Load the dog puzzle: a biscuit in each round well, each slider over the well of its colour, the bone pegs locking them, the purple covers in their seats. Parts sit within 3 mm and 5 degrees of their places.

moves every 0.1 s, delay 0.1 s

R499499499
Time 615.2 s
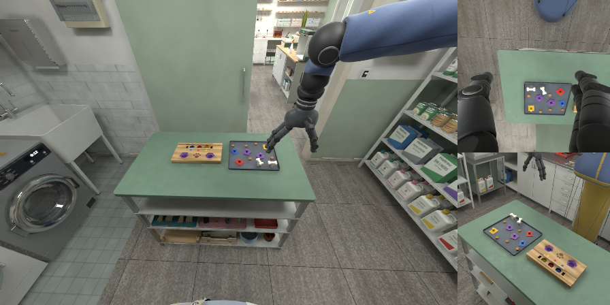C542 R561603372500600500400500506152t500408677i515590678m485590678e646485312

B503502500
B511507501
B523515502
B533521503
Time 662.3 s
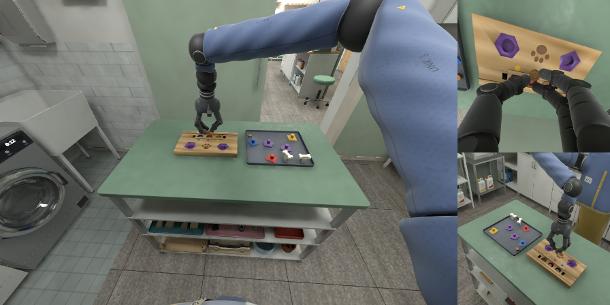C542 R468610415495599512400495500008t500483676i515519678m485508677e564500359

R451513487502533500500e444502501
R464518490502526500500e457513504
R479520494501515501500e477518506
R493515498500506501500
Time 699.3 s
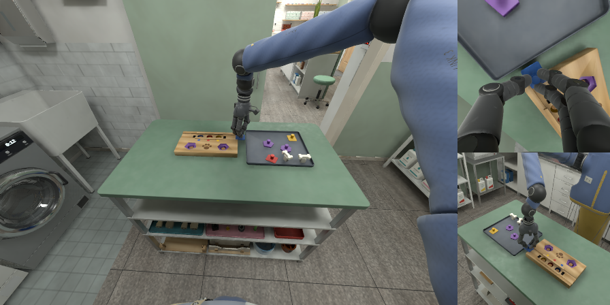C542 R514624429497600497439496421006t500485676i515515678m485512678e584498355

R485500499
R489500499
R493501499
hold
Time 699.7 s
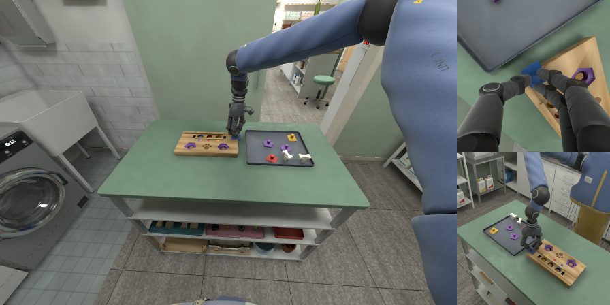C542 R509624430498600497439496421006t500485677i515515678m485511678e581498356

hold
hold
hold
R488500499e488502503
R476499500
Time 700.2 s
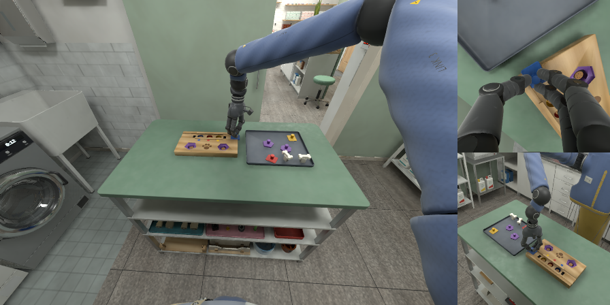C542 R507624430497600497439496421006t500485677i515515678m485511678e580498356

R467499501
R466499501
R467499500
R467499501
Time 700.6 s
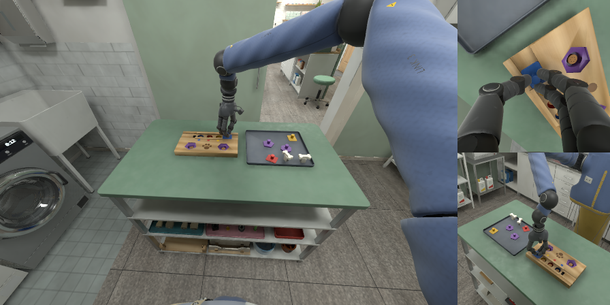C542 R494624430498600496439496421006t500485677i515515678m485511678e569500358

R466499501
R465499501e468506504
R466500501
R467499501
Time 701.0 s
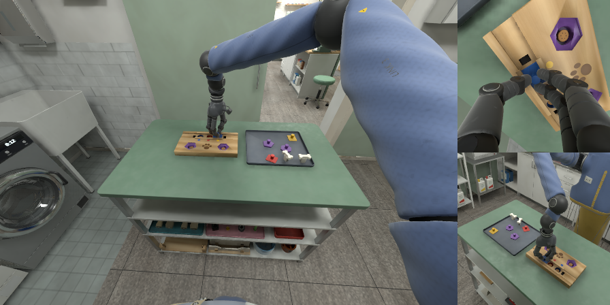C542 R480624431498600496439496421006t500485677i515515678m485511678e557501360

R467499501
R466500501
R467500501
R468499501
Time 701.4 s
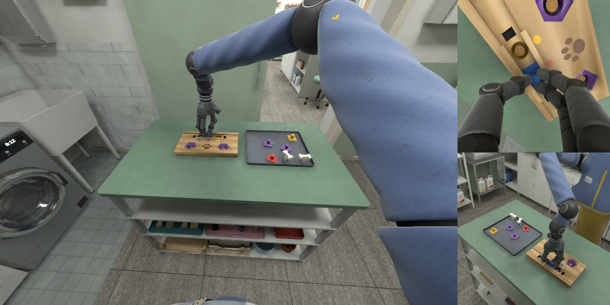C542 R467624432498600496439496421006t500485677i515515678m485511678e545504360

R475499500
R483500500
R492499500
hold
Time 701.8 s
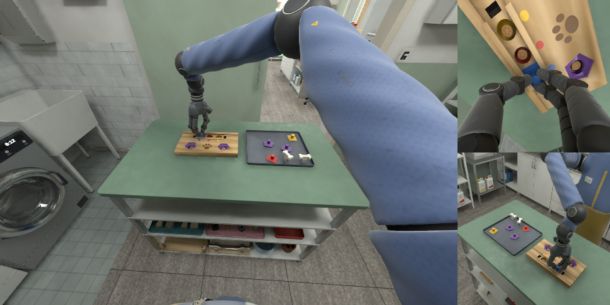C542 R459624433498600497439496421006t500485677i515515678m485511678e538506360

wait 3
Rt500504498i500495498m500498499
Rt500501500i500499500m500499500
Rt500498500i500502500m500502500
Rt500497500i500503500m500503500
Rt500496500i500504500m500504500
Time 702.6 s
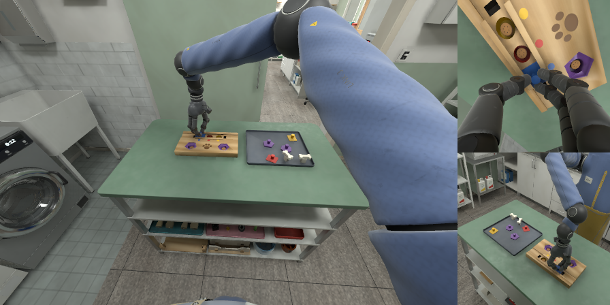C542 R459624433498600497439496421009t500483677i515517679m485513678e538506360

Rt500495500i500505500m500508500
Rm500508500
Ri500501500m500505500
hold
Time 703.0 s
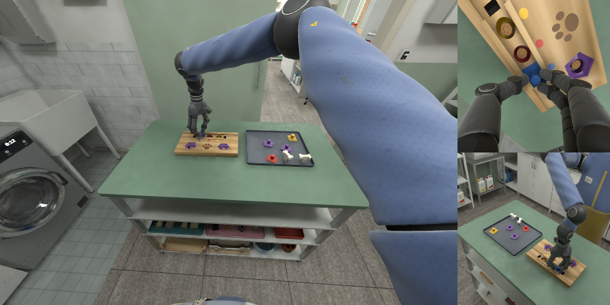C542 R459624433498600497439496421020t500478677i515522679m485520678e538506360

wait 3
R499496499
R499491499
R502481497500497500500e498488495
R508469495501493500500
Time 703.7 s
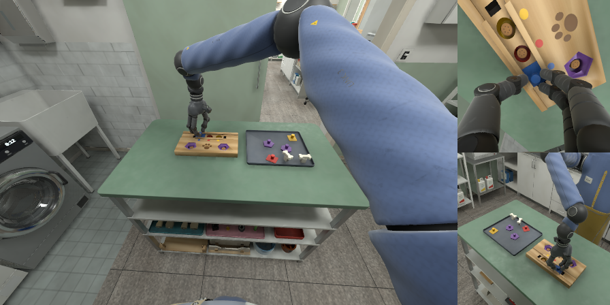C542 R459622433498600497439496421020t500478677i515521679m485521678e538503359

R520466490501488500500
R535474484500483499500
R546486479500480499500
R549494478500480500500
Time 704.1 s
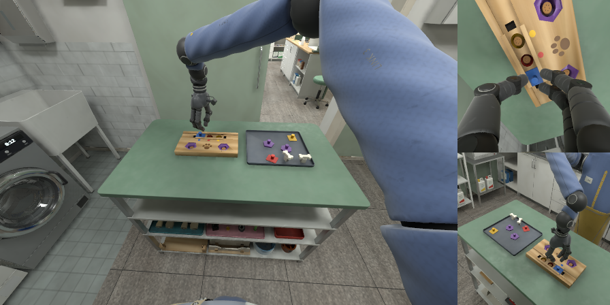C542 R470611428499600498456497410020t500478677i515521679m485521678e551491355

R550498477500480500500e545480489
R549499477500479499500
R549498476500479499500
R548498477500479500500
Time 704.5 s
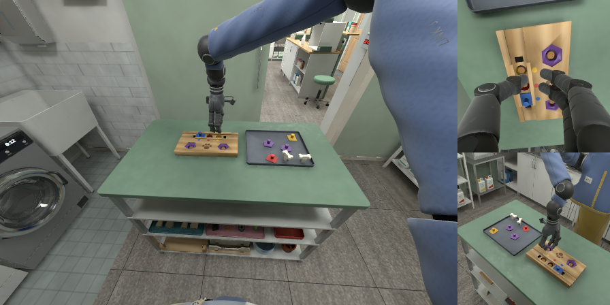C542 R490610419499600498484498401020t500478677i515521679m485521678e570481349

R550499477500480500500
R549499477500480499500e547496488
R549499477500480499500e549501488
R549499477500479499500e553508489
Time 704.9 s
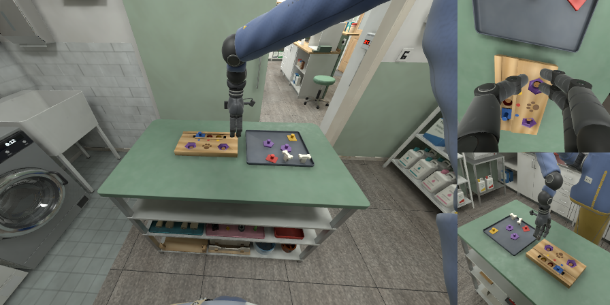C542 R511610409500600499514499401020t500478677i515521679m485521678e591478343

R549498477500479500500e551506485
R549498477500479500500e551509484
R548499477500480499500e550511482
R548502476500480499500e548511481
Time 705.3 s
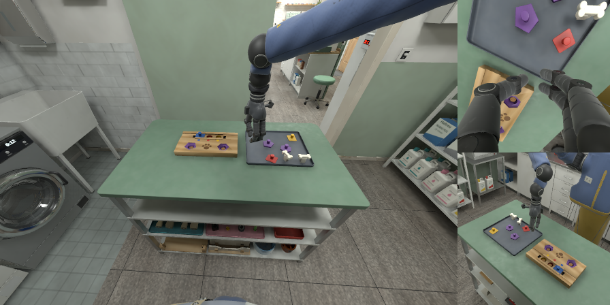C542 R532610400500600500543500410020t500478677i515521679m485521678e613481335

R543510479500481499500e547521486
R535522483500482500500e538526493
R523530489499487500500
R511526495
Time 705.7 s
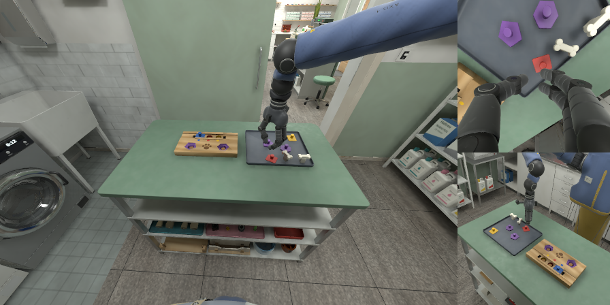C542 R548617393499600500565501424020t500478677i515521679m485521678e629489331

R502517498500498499500
hold
hold
hold
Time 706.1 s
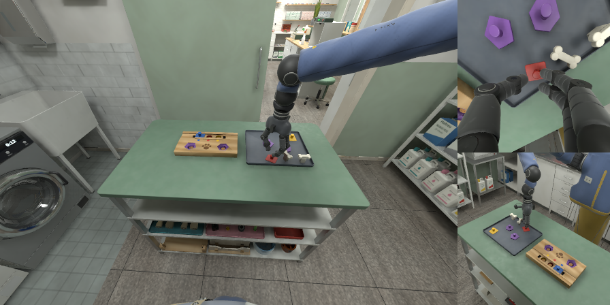C542 R550623392500600500568500427020t500478677i515521679m485521678e629491331

hold
R499499499
hold
hold
hold
